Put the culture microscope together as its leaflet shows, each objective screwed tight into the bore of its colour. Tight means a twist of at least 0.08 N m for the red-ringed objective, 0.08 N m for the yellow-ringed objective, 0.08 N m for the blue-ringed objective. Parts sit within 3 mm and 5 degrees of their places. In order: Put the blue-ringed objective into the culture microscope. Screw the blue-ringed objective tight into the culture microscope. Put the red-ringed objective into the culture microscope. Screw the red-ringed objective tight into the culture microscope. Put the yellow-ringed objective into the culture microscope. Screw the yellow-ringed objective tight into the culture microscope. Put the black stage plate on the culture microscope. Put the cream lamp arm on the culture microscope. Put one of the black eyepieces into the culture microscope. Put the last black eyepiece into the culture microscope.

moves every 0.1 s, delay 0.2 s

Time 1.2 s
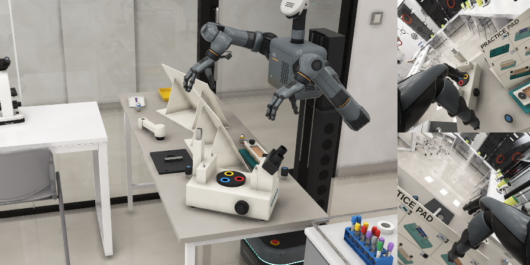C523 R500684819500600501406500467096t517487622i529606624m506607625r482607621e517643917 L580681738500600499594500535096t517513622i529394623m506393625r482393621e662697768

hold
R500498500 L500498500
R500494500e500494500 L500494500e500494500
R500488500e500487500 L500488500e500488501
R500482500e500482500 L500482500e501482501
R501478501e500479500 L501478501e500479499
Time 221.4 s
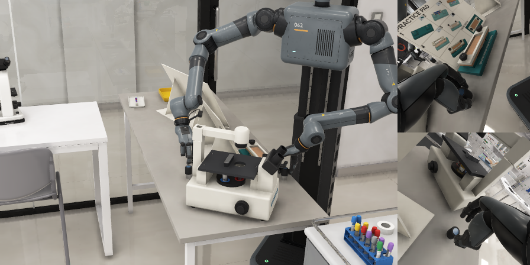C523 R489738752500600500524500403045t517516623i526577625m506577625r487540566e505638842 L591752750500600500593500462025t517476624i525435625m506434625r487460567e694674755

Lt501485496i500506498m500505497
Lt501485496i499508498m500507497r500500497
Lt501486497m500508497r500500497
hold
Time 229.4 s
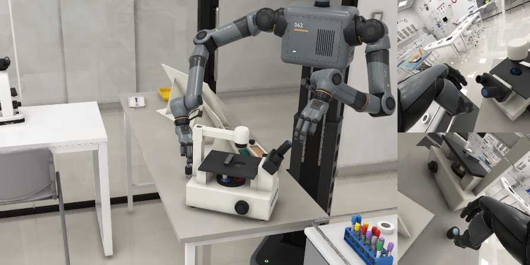C523 R489738752500600500524500403045t517516623i526577625m506577625r487540566e505638842 L592683684491600503546502589043t517483624i526423625m506424625r487460567e677674746

hold
hold
hold
R500506501
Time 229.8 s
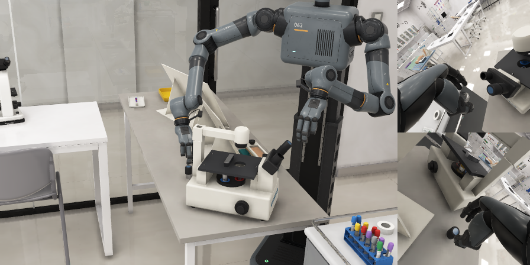C523 R489738752500600500524500403045t517516623i526577625m506577625r487540566e505638842 L593683683500600500545500589043t517483624i526423625m506424625r487460567e675673743

R499512501m500499500
R500517502t500501501i500499500
R499518502t500503501i500497500m500497500
R500518501t500503500i500498500m500498500
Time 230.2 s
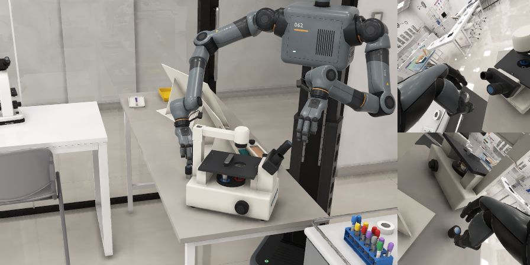C523 R489742752500600500524500403045t517516623i526577625m506577625r487540566e507641841 L593683683500600500545500589043t517483624i526423625m506424625r487460567e675673743

R500516500t500507499i500496500m500496499r500500498
R500512500t500504500i500496500m500496500r500500501
R500508500t500504500i500498500m500498500r500500501
Rt500500501i500498500m500499500
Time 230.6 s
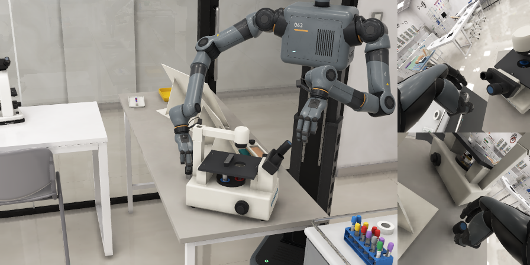C523 R489749753500600500524500403037t517521623i526574625m506574624r487540565e509646839 L593683683500600500545500589043t517483624i526423625m506424625r487460567e675673743

Rt500503500i500498500m500498500
Rt500502500i500497500m500497500
Rt500506500i500495500m500495500
Ri500495500m500495500
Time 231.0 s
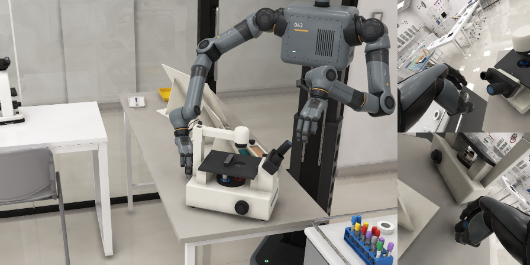C523 R489751753500600500524500403032t517523624i526571625m506571624r487540567e509647838 L593683683500600500545500589043t517483624i526423625m506424625r487460567e675673743

Rt500505500i500495500m500495500
Rt500500499i499495500m500500499
Rt500506498i500498499m500498499r500500499
Rt501512497i500496499m500496498r500500497
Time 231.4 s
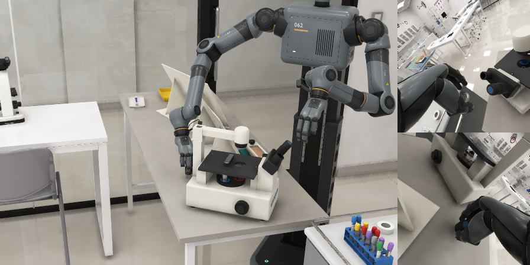C523 R489750753500600500524500403024t517526624i525567625m506567625r487540567e509647838 L593683683500600500545500589043t517483624i526423625m506424625r487460567e675673743

Rt501517496i500495498m500493498
Ri499493498r500500497
Rr500500497
Rr500500497
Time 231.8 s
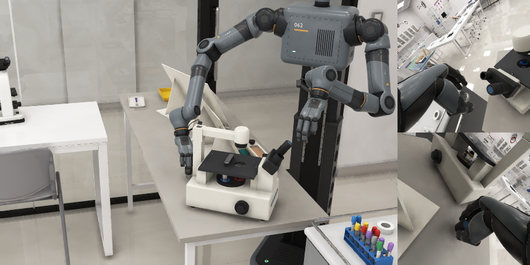C523 R489751753500600500524500403022t517528623i525567625m506567624r487540564e509647838 L593683683500600500545500589043t517483624i526423625m506424625r487460567e675673743

Rr500500497
hold
Rt502514496r500500497
hold
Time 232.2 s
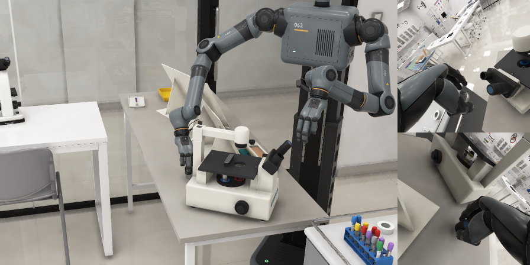C523 R489751753500600500524500403022t517528623i525566625m506567624r487540560e509647838 L593683683500600500545500589043t517483624i526423625m506424625r487460567e675673743

hold
R499500500r500501498
hold
hold
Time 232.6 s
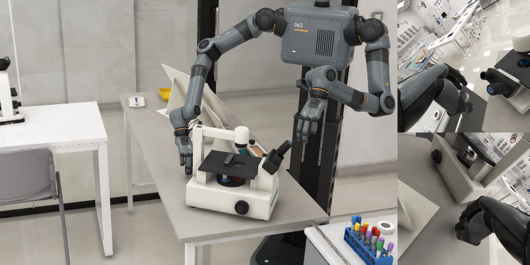C523 R489751753500600500524500403022t517528623i525566625m506567624r487541558e509647838 L593683683500600500545500589043t517483624i526423625m506424625r487460567e675673743

Rr500502499
hold
R500498500 L505502500
R500496500 L515505500
R501488500 L526509500
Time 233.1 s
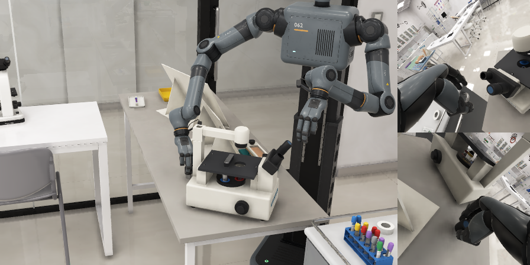C523 R488750753500600500524500403022t517528623i525566625m506567624r486543556e509647838 L594683683500600500545500589043t517483624i526423625m506424625r487460567e676673744

R502476500 L537512500
R502463500500499501500 L543514500
R503452501501498501500 L545515500
R505447501501497500500e488461514 L545515500
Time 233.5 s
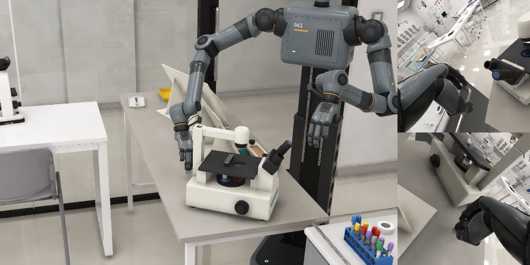C523 R489738753499600500525500403022t517528623i525566625m506567624r486543556e506640842 L610689683500600500546500589043t517483624i526423625m506424625r487460567e688674751

R507446500500496500500e490460512 L544515499
R510446499500496501500 L542515499
R514446499501496501500 L540514500
R518447498501496501500 L533511500
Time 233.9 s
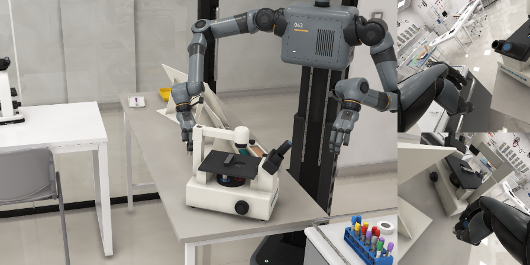C523 R492718753498600500529501404022t517528623i525566625m506567624r486543556e502623848 L627694682500600500546500589043t517483624i526423625m506424625r487460567e702673761

R522450496501497502500 L522507500
R527453493502497502500 L511504500
R532457489502496502500 L504502500
R536462486501496503500
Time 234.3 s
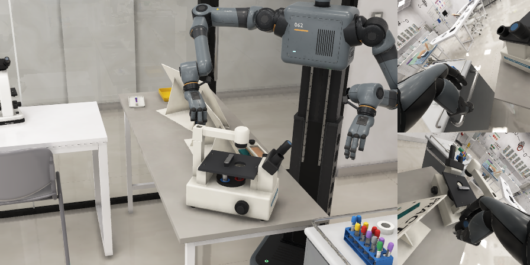C523 R501696751495600502534504406022t517528623i525566625m506567624r486543556e502608852 L637698683500600500546500589043t517483624i526423625m506424625r487460567e708671767

R539466483501497504500
R542470479502497504500
R543475476502496504500
R544480473502496504500
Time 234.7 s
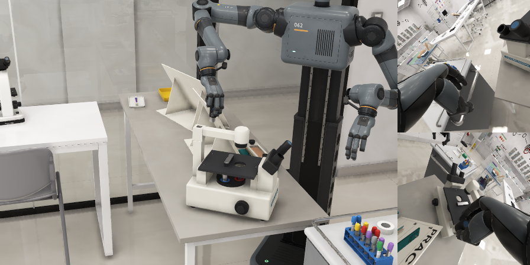C523 R517681744489599504538508408022t517528623i525566625m506567624r486543556e501607849 L637698683500600500546500589043t517483624i526423625m506424625r487460567e709671767

R544484471502497504500
R544487468502497505500 L500500499
R544490466502496505500
R544492465502496506500e508520438
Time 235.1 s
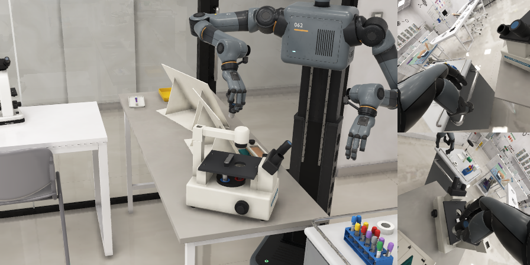C523 R538673729481598507543514411022t517528623i525566625m506567624r486543556e499621832 L637698683500600500546500589043t517483624i526423625m506424625r487460567e708671767

R543494463503497506500
R542496462503497506500
R541498461503496507500
R539500461503496507500
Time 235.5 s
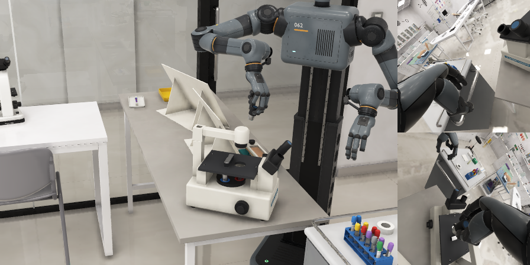C523 R554671715473596510545522413022t517528623i525566625m506567624r486543556e505628804 L637698682500600500546500589043t517483624i526423625m506424625r487460567e708671767

R539501460503497507500
R538503459503497508500
R536506457503496508500
R533510456503496508500
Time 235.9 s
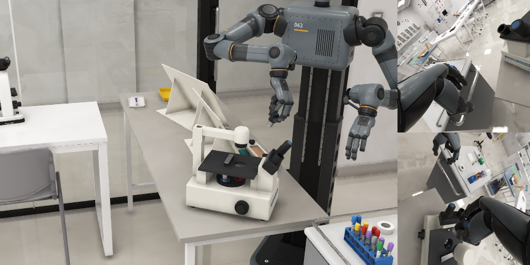C523 R572671695460590514546534418022t517528623i525566625m506567624r486543556e520628779 L637698682500600500546500589043t517483624i526423625m506424625r487460567e708671767

R529516456504497509500
R519523463503497508500
R506530474502497506500
R495529487501498504500
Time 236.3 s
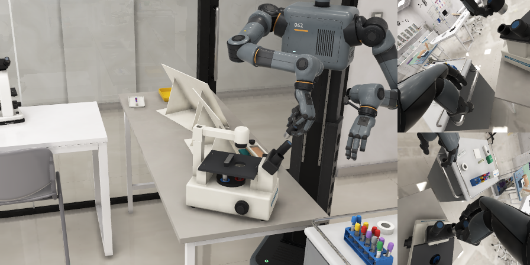C523 R582677679449584518545544422022t517528623i525566625m506567624r486543556e542625762 L637698682500600500546500589043t517483624i526423625m506424625r487460567e709671767

R490522497
R490513502
R493506502
R497503501
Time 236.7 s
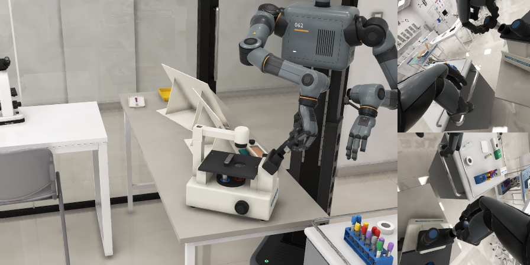C523 R579687676445582518544546423022t517528623i525566625m506567624r486543556e547627761 L637698682500600500546500589043t517483624i526423625m506424625r487460567e709671767

hold
hold
hold
Rt502513497i499492498
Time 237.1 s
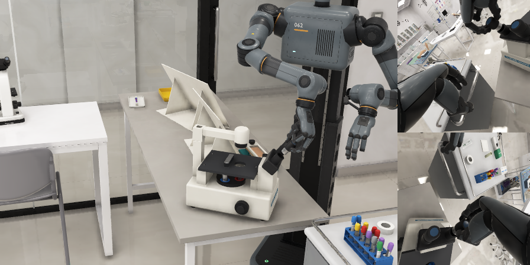C523 R579687676445582518544546423022t517528623i525566625m506567624r486543556e546628761 L637698682500600500546500589043t517483624i526423625m506424625r487460567e708671767

hold
hold
R499502501
R496504502499499500500
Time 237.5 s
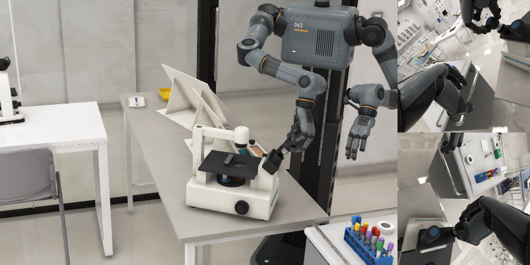C523 R579687677446582518544546423022t517528624i525566625m506567624r486543556e546628761 L637698682500600500546500589043t517483624i526423625m506424625r487460567e708671767

R495504503498499500500
R494504502498499500500
R495504501
R497504499
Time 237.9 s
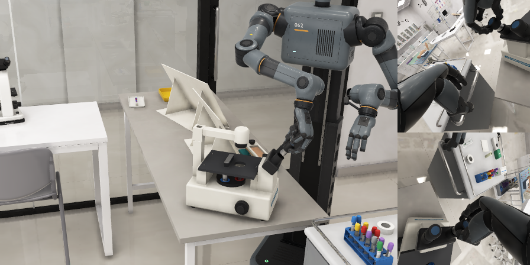C523 R576689677445582515545545423022t517528624i525566625m506567624r486543556e543629763 L637698682500600500546500589043t517483624i526423625m506424625r487460567e709671767

R499504498e501498499
R499504498
R498503500
R497503502
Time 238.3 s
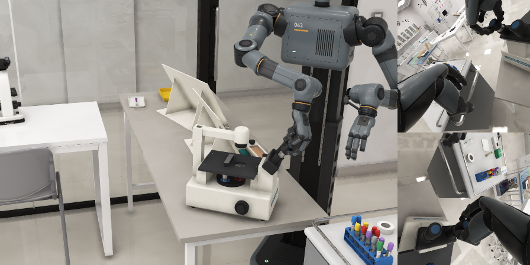C523 R576691677445582515545545423022t517528624i525566625m506566624r486543556e543629762 L637698682500600500546500589043t517483624i526423625m506424625r487460567e709671767

hold
hold
hold
hold
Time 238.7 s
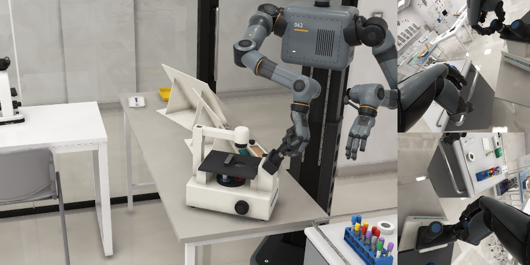C523 R575692677445582515546545423022t517528624i525566625m506566624r486543556e543629763 L637698682500600500546500589043t517483624i526423625m506424625r487460567e709671767

R499503501
R496506501
R494508501
R495507501
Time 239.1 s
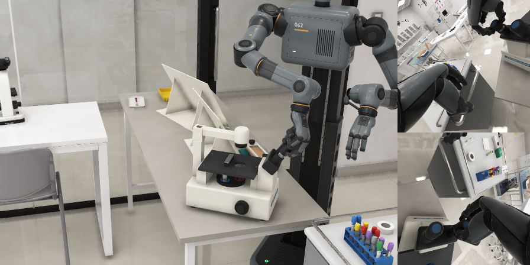C523 R574693677445582515545545423022t517528624i525566625m506566624r486543556e543630763 L637698682500600500546500589043t517483624i526423625m506424625r487460567e709671767

R496505501
L500500500
R498502500
hold
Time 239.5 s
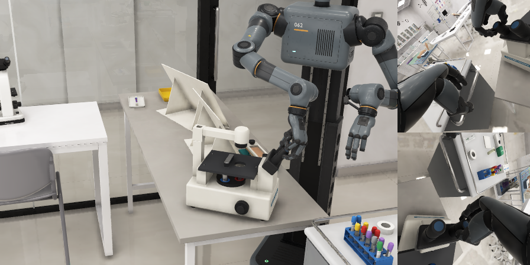C523 R573695678445582515546544423022t518528624i525566625m506566624r486543556e542631764 L637698683500600500546500589043t517483624i526423625m506424625r487460567e709671767

hold
Rt501511497i500495498m500495498
R499500500t500504499i500498499m500498499
Rt500499500i500501500m500501500
R500500500t500499500i500501500m500501500
R501498500t500498500i500502500m500502500
R502496499t500498500i500502500m500503500
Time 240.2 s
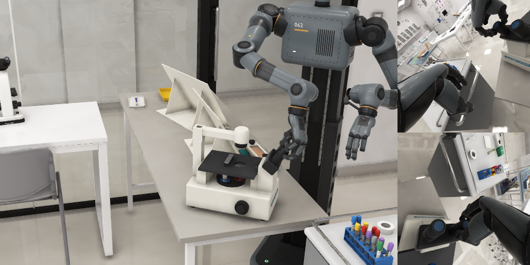C523 R573695678445582515546545423024t517526624i525567624m506567624r486543556e542631764 L637698682500600500546500589043t517483624i526423625m506424625r487460567e708671767

R507489498t500494500i501506500m500506500r500499502
R512482497500500499500t500491500i501508500m500508500r500499505
R515475496499500496500t500493500m500506500r500499505
R514472496498500492500r500499505
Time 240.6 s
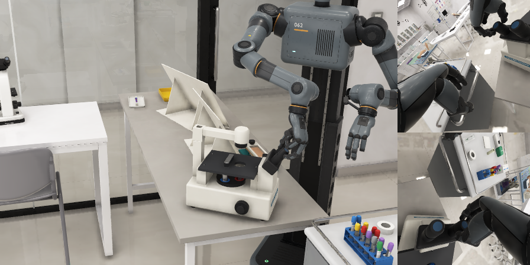C523 R575692677445582515546544423033t517523624i526571624m506572624r486542557e543629763 L637698682500600500546500589043t517483624i526423625m506424625r487460567e708671767

R508469497496500488500r500499505
R503468499496500485500r500499505
R498467501496500484500e478496510
R497467501496500484500e478495511
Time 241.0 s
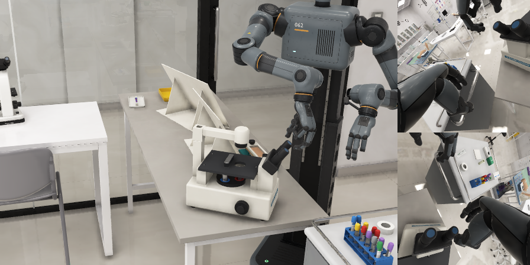C523 R581678675460591511552532421043t517517624i526577624m506576624r487541565e539627764 L637698682500600500546500589043t517483624i526423625m506424625r487460567e708671767

R495467501496501483500
R494467502496501483500
R493469502496500485500
R493473502496500486500
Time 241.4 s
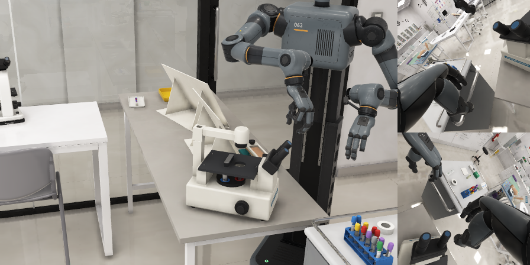C523 R580666676481598505557516419043t517517624i526577624m506576624r487541566e529626769 L637698682500600500546500589043t517483624i526423625m506424625r487460567e708671767

R494480502498500489500
R496488501499500494500
R499495500499500497500
R500499500
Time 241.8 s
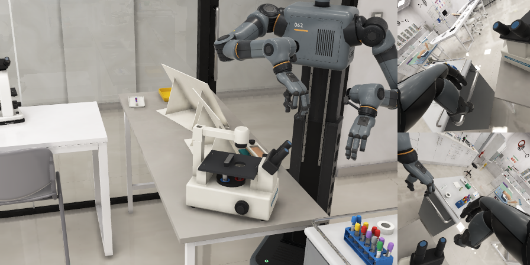C523 R578655676499600501559501419043t517517624i526577624m506576624r487541566e525627773 L637698683500600500546500589043t517483624i526423625m506424625r487460567e708671767

hold
hold
hold
hold
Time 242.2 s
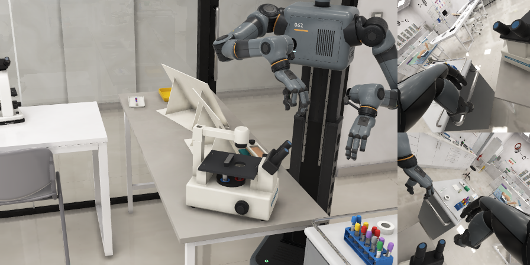C523 R578655676500600500558500419043t517517624i526577624m506576624r487541566e525627774 L637698682500600500546500589043t517483624i526423625m506424625r487460567e708671767

hold
hold
hold
hold
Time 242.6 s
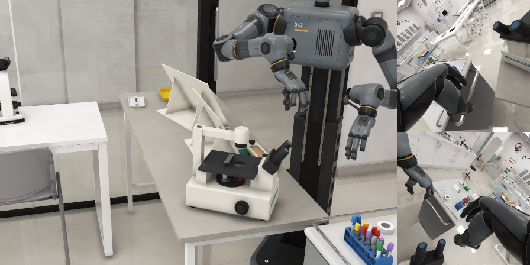C523 R578655676500600500558500419043t517517624i526577624m506576624r487541566e525627774 L637698682500600500546500589043t517483624i526423625m506424625r487460567e708671767

hold
hold
hold
hold
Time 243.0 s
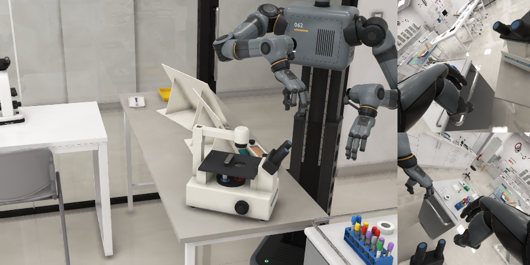C523 R578655676500600500558500419043t517517624i526577624m506576624r487541566e525627774 L637698682500600500546500589043t517483624i526423625m506424625r487460567e708671767

done
